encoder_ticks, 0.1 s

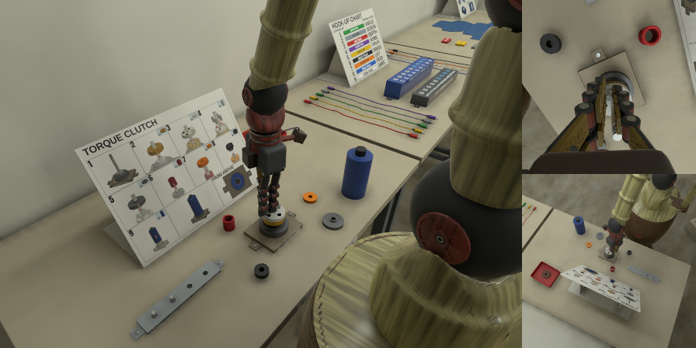R joints 16 2 42 112 1 24 -86, 417 -108 107, 1 1 -100, 93 -36 0, 8. Torso joints 258. Base. Camera 31 339 638, 53 -60 -60, -76 -65 -2
2229,2067,2524,3326,2065,2319,1071,8,258,0,0,2048

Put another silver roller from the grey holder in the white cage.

2233,2070,2527,3324,2050,2313,1080,0,257,0,0,2048
